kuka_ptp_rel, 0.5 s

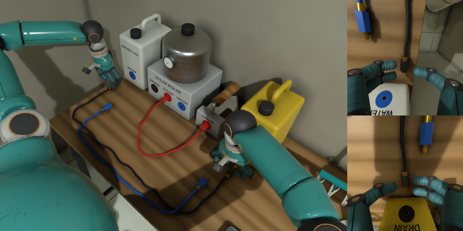R joints 132 57 -91 104 -82 77 155, 528 -81 37, 13 2 -99, -16 99 0, 29, tips 0 -24 129, 12 23 131, -12 22 130. L joints 112 117 -86 111 -79 76 118, 437 481 36, 12 1 -99, -15 99 0, 29, tips 0 24 130, 12 -23 130, -12 -23 130. Torso joints 337. Base. Camera 103 -309 762, 43 51 -74, 78 -62 3

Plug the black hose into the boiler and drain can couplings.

R: PTP_REL {A1 -2.85, A2 -1.20, A3 -1.20, A4 0.25, A5 -3.15, A6 -2.49, A7 1.77}
R: GRIP(29.2)
L: PTP_REL {A1 -3.23, A2 -1.56, A3 -2.10, A4 0.19, A5 -1.79, A6 -5.06, A7 0.10}
L: GRIP(29.7)
